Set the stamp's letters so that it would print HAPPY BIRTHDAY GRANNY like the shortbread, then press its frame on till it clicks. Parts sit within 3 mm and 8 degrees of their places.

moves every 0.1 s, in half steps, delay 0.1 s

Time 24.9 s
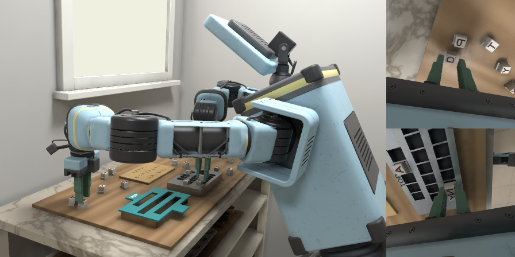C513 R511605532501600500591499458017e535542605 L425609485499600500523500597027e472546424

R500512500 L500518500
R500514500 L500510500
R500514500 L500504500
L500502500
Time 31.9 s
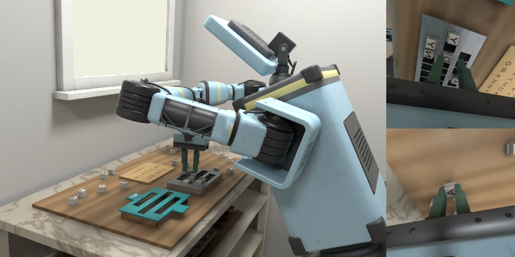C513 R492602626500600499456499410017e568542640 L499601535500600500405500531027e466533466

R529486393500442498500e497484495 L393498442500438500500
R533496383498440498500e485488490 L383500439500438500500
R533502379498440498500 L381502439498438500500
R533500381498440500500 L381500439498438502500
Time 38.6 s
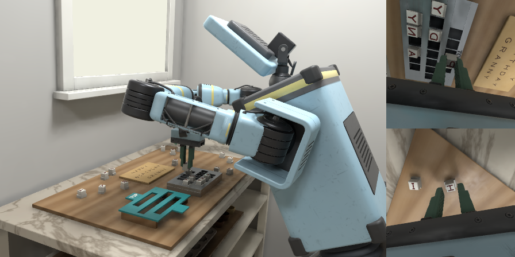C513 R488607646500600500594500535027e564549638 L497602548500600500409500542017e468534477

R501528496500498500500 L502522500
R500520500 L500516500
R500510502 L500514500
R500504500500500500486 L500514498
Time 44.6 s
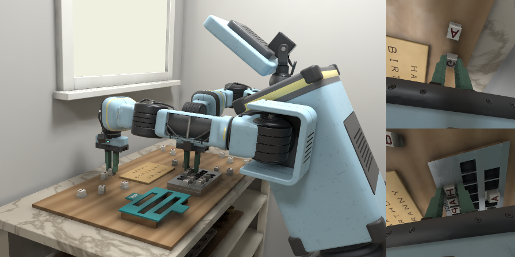C513 R502609557501600500590500457027e544545621 L430612557500600500409500541017e471550492

R500492500 L500490500
R500476500e502482500 L500472500
R499464506500496500500e505474505 L506456499e499468492
R496462514500492500500 L518450499
R492470531500488500500 L538448499
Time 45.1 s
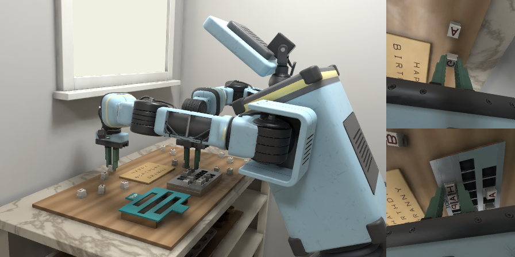C513 R502603558500600500591500459027e546541621 L431606557500600500409500541017e471545490

R484486556500482500500 L567458495
R479494578500478500500 L594468493
R475498591500478500500 L612486492
R474500599500478500500 L622496493e493478467
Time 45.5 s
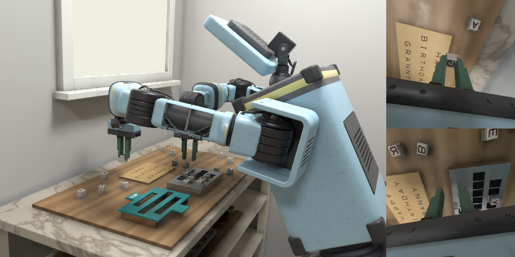C513 R499600569500600500595499469027e550541626 L444598556499600500409499541017e469540483

R472500601500478500500e532502529 L624500493e497478481
R474500601500476500500e527500522 L626500492e503480492
R472500599502476500500 L626500492
R474502599502476500500 L624500491
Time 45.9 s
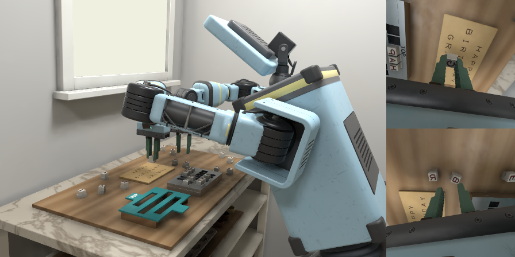C513 R492600593501600499599499488027e558543633 L473598555499600500409499541017e468535478

R474500601500476500500 L624502493498502498500e509490523
R472502601500478500500 L624500493e514484532
R472510599502478500500 L624500493e517484539
R475518591502476502500 L614504492e518486541
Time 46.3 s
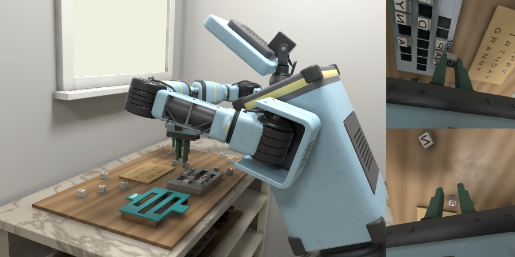C513 R487600612501600499600499503027e560544635 L496598554499600500409499541017e470532482

R479524578500478502500 L596510493
R484526558500482500500 L571514496
R489522537502488500500 L545516498
R494514517502492500500 L522512499
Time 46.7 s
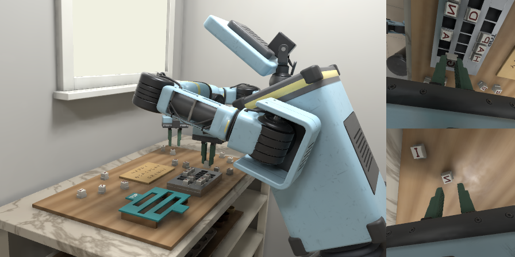C513 R482605629501600499598499518027e558548634 L517600553499600500409500541017e473531491

R497506506 L508506499
hold
hold
R500512498 L502514500500502500500
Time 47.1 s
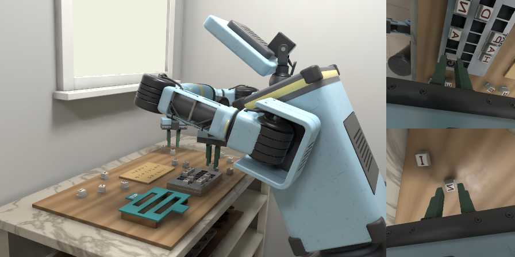C513 R481607631501600500598499522027e558549634 L520601552500600500409500541017e474531493

R498526498500498500500 L502524500
R500528498 L502524500
R500520498 L500516500
R500510500 L500512500
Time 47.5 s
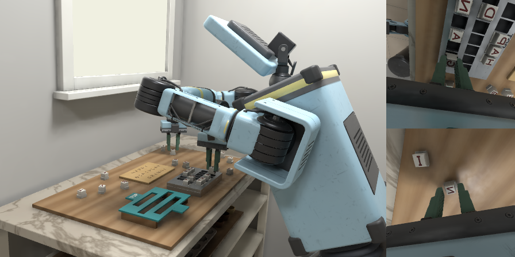C513 R481611631501600500597499523027e557551634 L521605553500600500409500542017e474534493

R500504500500500500486 L500512500
L500514500
L500514500
L500508500
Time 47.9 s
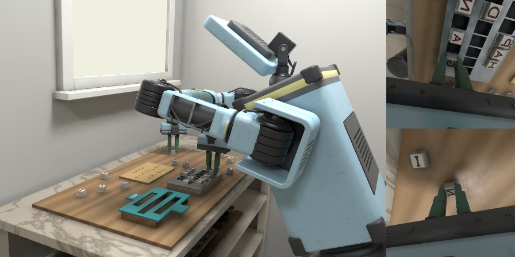C513 R481612631501600500597499523017e557552634 L521608552500600500409500542017e474536494

hold
R500500500500500500495
hold
L500504500500500500510
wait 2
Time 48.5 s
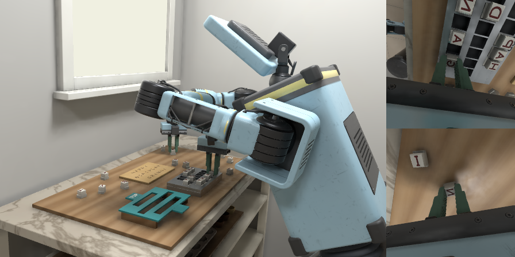C513 R481612631501600500597499523017e557552634 L521609552500600500409500542017e474536494

hold
R500498500 L500496500
R500482500e504486501 L500482500
R500462498e502474500 L496468499500502500500
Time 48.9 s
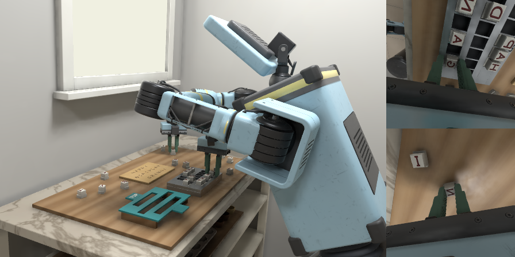C513 R481612631501600500597499523017e558551634 L521609552500600500409500542027e474535494

R504450488500504500500 L488464498500510500500
R510452473500510500500 L472466498500522500500e495482479
R518456444500516500500 L444476498500536498500e485490462
R528462415500520500500 L414488494500548500500
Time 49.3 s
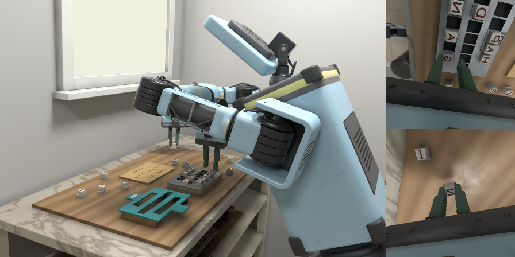C513 R483602627500600500598500518017e559544635 L516601552500600500415500553027e472532489

R536478390500522500500 L390498490500554500500
R541492379498524500500 L376500492502556500500
R544500373498524498500e491492493 L372502492502556500500
R545500371498524498500e482486485 L372500492500556502500e488514456
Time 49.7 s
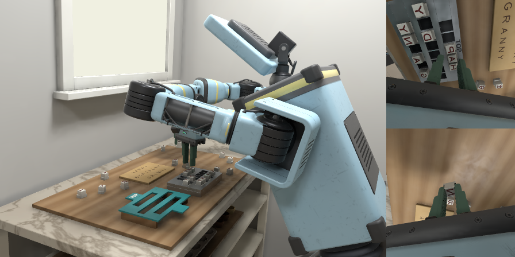C513 R491598603500600500600500501017e560542635 L492600550501600500442500581027e467537476

R545500371498524500500e475486478 L372500490500554502500e490510470
R545500371498522500500e466488471 L372500492500554502500e493514475
R544502373500522500500 L372502492502556502500e494516483
R543502371500524500500 L370502492502556500500e498514498
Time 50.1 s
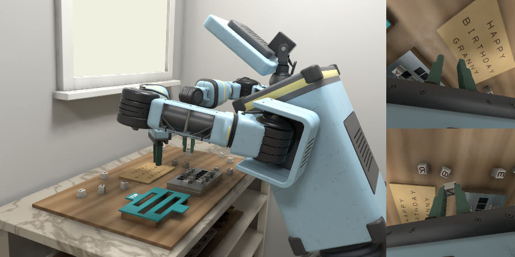C513 R501597576500600500599500484017e553539629 L465600548500600500478500598027e466540470

R542500373498524500500 L370506492500556500500
R540498376498524500500 L374510494502556502500
R539512392498522498500 L392530495500554502500
R531510411498520500500 L409526497502548502500
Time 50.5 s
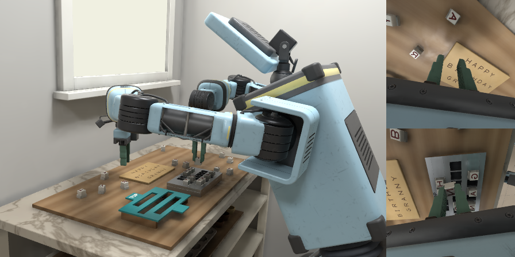C513 R509598552500600500595500469017e545537619 L441602545501600500514500599027e466543473

R521514440498516500500 L441524500502536502500
R513514465500510500500 L465518501501524504500
R506508487 L485508504
R501504496500502500500 L495502503500504502500
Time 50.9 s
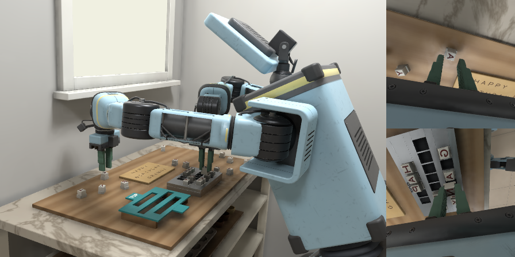C513 R514600538500600500591500458017e538538610 L426607544500600500540500592027e467548478

hold
L502500500500500500500
hold
R500500500 L500502500
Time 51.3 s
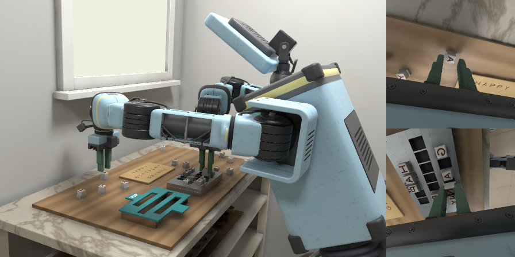C513 R514601537500600500590500457017e538538610 L426607544500600500542500591027e467548479

R498512500 L502514500
R496522499 L506526501500502500500
R496522497 L504526499
R500516498 L500518498
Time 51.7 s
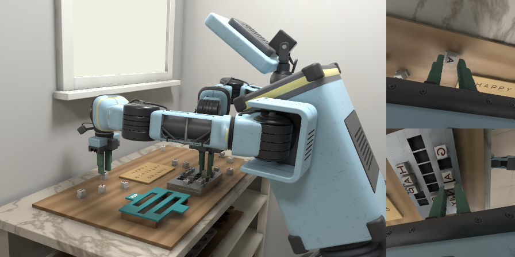C513 R514603537500600500590500457017e538539610 L427610544500600500542500591027e467550479

R502514500 L500510500
R500514502 L500504502500500500486
R500514500
R500512500 L500500500
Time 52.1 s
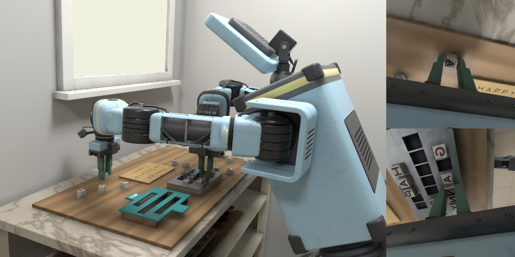C513 R514607537500600500590500457017e537542610 L427612544500600500543500590019e467551479

R500508500
hold
R500502500 L500500500500500500495
hold
R500502500500502500510
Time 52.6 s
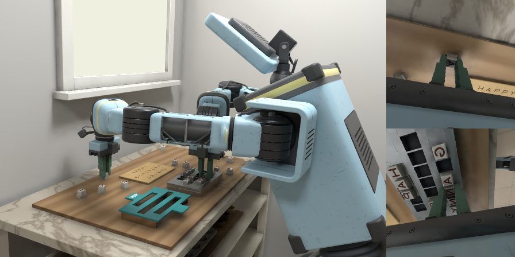C513 R514608537500600500590500457017e537542610 L427612544500600500543500590017e467551479

hold
R500502500500500500500
R500500500
R500496500 L500498500
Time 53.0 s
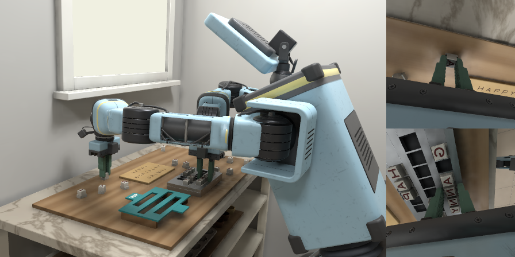C513 R514608537501600500590500457027e537543610 L427612544500600500543500590017e467551479

R500484500 L500482500
R500470502500496500500 L502462500500498500500
R497464508500482500500 L512450498500488500500
R494466517500462500500 L525452493500474500500
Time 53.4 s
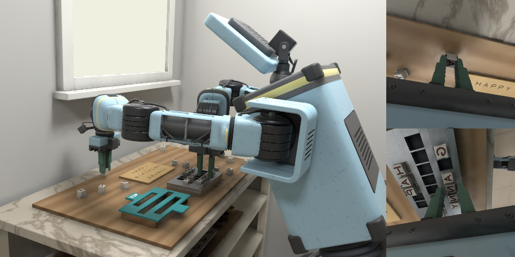C513 R513604537500600500591500459027e538541610 L427607544500600500541500591017e467549478

R489478535500434500500e517490525 L550456489500458500500e493466461
R484490552500410500500e524498534 L577462487500444498500
R481498564500404500500 L595476483498440498500
R478500570500406500500 L606492481498442498500
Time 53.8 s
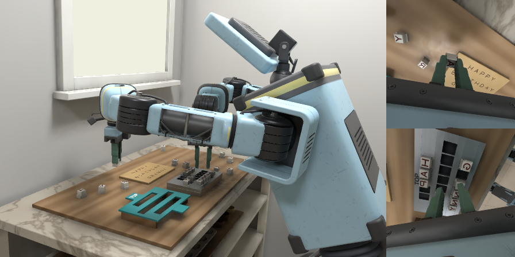C513 R511600546500600500599500511027e541539615 L440598542499600501508499600017e465542470

R475500573500408500500 L608500481500442498500
R475500573500408500500e531506537 L608500479500442498500e500488470
R476500571500406500500e532504533 L608500479498442498500e499484480
R478500572500408500500e530506531 L608500479498442498500e502486488
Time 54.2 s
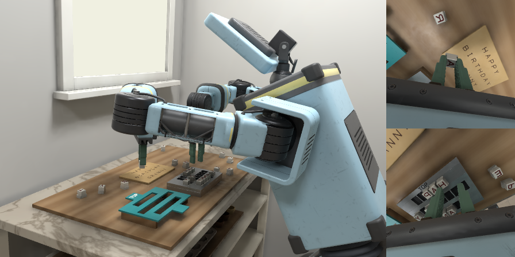C513 R505600564500600500563500577027e550542626 L465598538499600500461500592017e465539460

R478504572500408500500e528510528 L608502481500442498500e503490494
R475508573502408500500e527514526 L608502481500442498500e504492503
R478514570502408500500e527514524 L604502480498442498500e500490512
R481520562500408500500e520514517 L593508483498442498500e500488516
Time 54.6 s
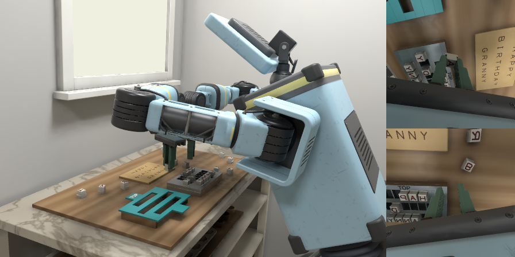C513 R500602579500600501501499600027e556545632 L488598534499600500426499567017e465537460

R483526550500414500500e514514512 L577514487500448498500
R487524535500438500500 L552518491500462498500
R493516519500462500500 L529514496500476498500
L512508498
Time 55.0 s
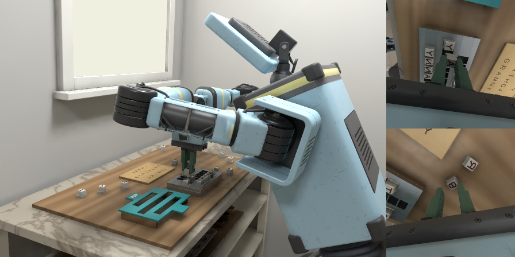C513 R497606587500600500457500590027e558547634 L500601532500600500410500544017e465536463

hold
R500500500500500502500
hold
R500500500500500500500
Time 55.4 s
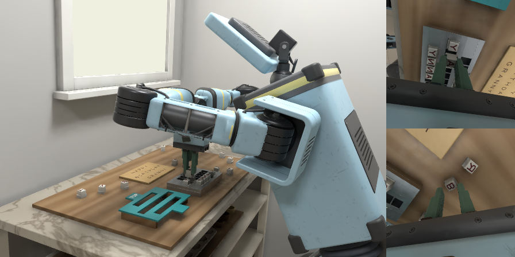C513 R497607587499600500453499588027e558548634 L501601532500600500409500542017e465537463

L500504500
L500516500
L502526500
L502522500
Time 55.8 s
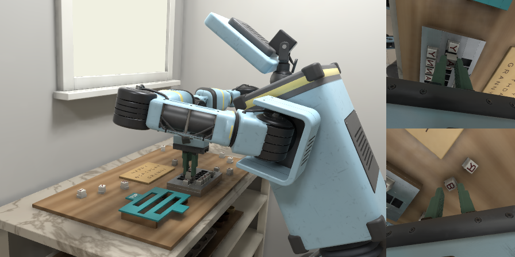C513 R497607587500600500453499588027e558548634 L501603532500600500409500542017e465537464

L500514502
L500512500
L500514500
L500514500
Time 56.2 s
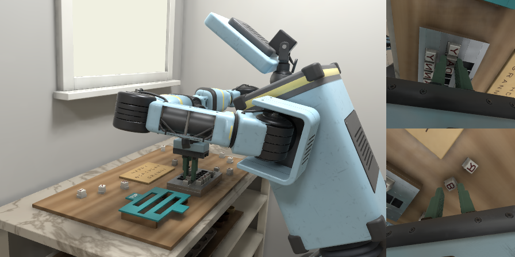C513 R497607587500600500453499588027e558548634 L501607532500600500409500542017e465540464

L500512500
L500508500
hold
hold
L500504500500500500510
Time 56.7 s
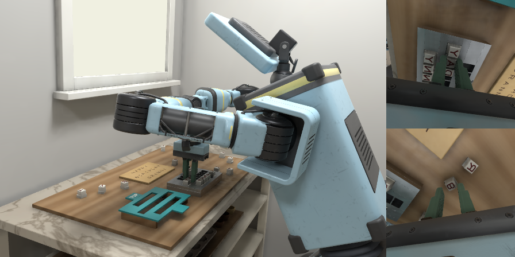C513 R497607587499600500453499588027e558548634 L501609532500600500409500542017e465541465

hold
hold
hold
R500498500500506500500 L500494500
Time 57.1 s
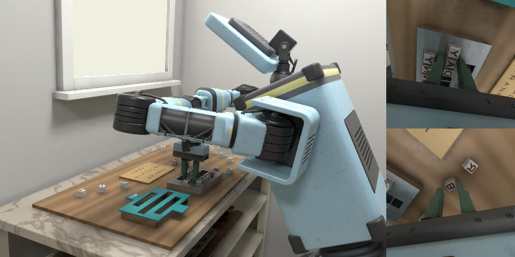C513 R497607587500600500453499588027e558548634 L501609532500600500409500542027e465541465

R500496500500524500500 L500480500
R500494500500546500500 L496468499500498500500
R500496500500574500500e500494500 L490464497500492500500
R500500500500596500500 L479466493500482500500
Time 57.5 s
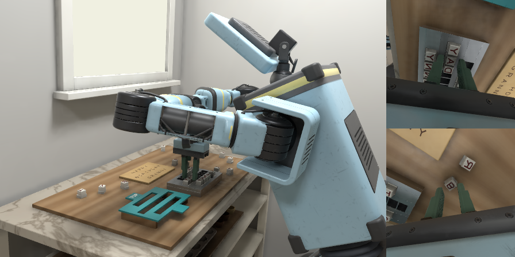C513 R497606587500600500470500595027e558548634 L500605532500600500409500542027e465539464

R500500500502606500500 L458478486498470500500
R500500500502606500500e500496500 L438490481498464500500e499492453
R500500500500606500500 L423498475500460500500e500496445
R500500500500606500500 L417500472500460500500e500502443
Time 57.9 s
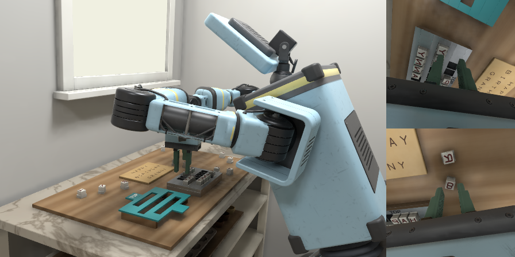C513 R497606587500600501542499591027e558547634 L492600529500600500403500523027e465537457

R500500500500606500500 L413500472500460500500e501506450
R500500498500606500500 L413500473500460500500e502506456
R500498500500606500500 L413500473500460500500e503504462
R500500500502606500500 L413500472500460500500
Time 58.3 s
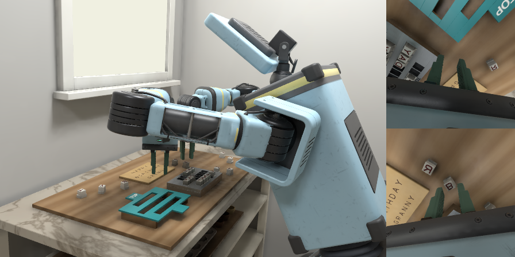C513 R497606587501600500597499525027e558546634 L471600522500600500401500489027e466538444

R500500500502606500500 L413500472500460502500
R500500500500606500500e500496500 L415500472500462502500
R500500500500606500500 L415500472500462500500
R500500500500606500500 L413500472500460500500
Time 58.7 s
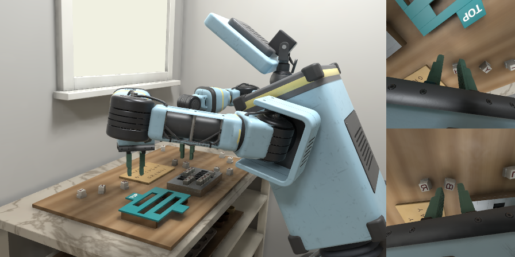C513 R497606587501600500591499458027e558546634 L455600516500600500407500464027e467539440

R500500500500606500500e500496500 L413500473500460502500e502502498
R500500500502606500500 L413504473500460502500e500498502
R500500500502606500500 L413508473500460500500
R500502500500606500500 L417516472500462500500
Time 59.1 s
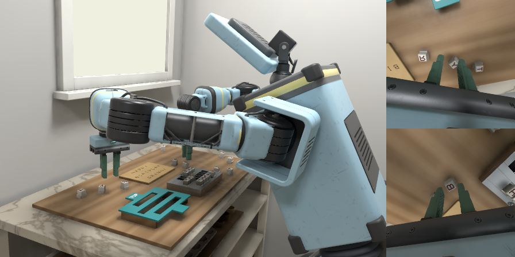C513 R497606587501600500534500406027e558545634 L436600510500600500422500438027e467540439

R500500500500606502500e504498503 L429524476500464502500
R500500500500606502500 L444526482500466502500
R500500500500604500500e500496500 L463522489500476502500
R500500500500606500500 L478516495500486500500
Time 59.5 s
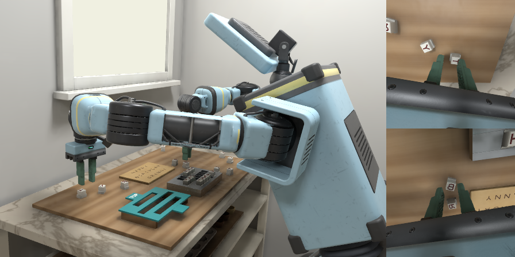C513 R497606587500600500457500410027e558545634 L421605505500600500441500419027e466543442

R500500500500606500500e498492498
R500500500500606500500 L498502500
R500500500500606500500 L500500500500500502500
R500502500500604500500e500496500
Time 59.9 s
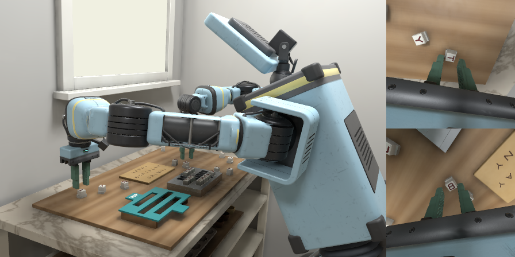C513 R497606587500600500406500466027e558544634 L418607504500600500447500415027e466544443

R500500500502600500500
R500500500502590500500
R500504500500564502500
R500506500500538502500
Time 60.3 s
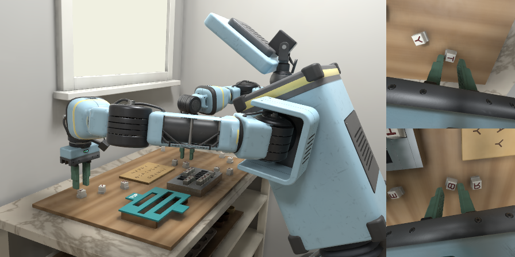C513 R497606587500600500407500538027e558543633 L418607504500600500447500415027e466544443

R500504500500518500500
R500502500
hold
hold
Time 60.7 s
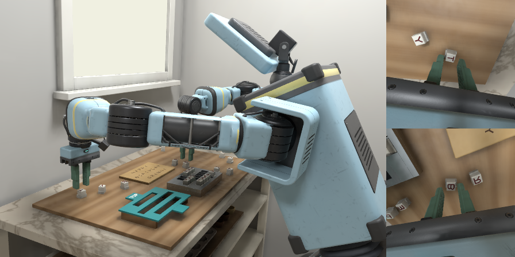C513 R497607587499600500416499554027e558544634 L418607504500600500447500415027e466544443

R500512502500498500500 L500512500
R500526502 L500526500
R500526502500498500500e496506497 L500528500
R500518500 L500520500
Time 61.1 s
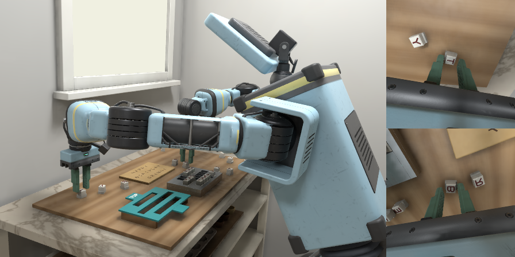C513 R497611588500600500415500553027e558546634 L418611504500600500447500415027e466546443

R500510500 L500510500
hold
hold
R500500500500500500486 L500500500500500500486
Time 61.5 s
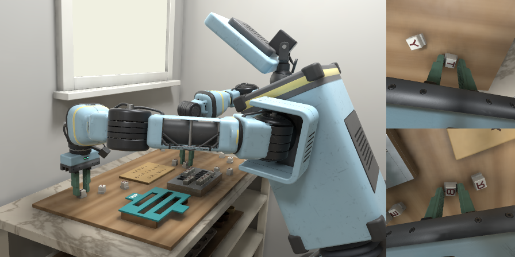C513 R497612588499600500415499552027e558546634 L418612504500600500447500415027e466546443

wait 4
R500500500500500500495 L500500500500500500495
hold
hold
R500482500
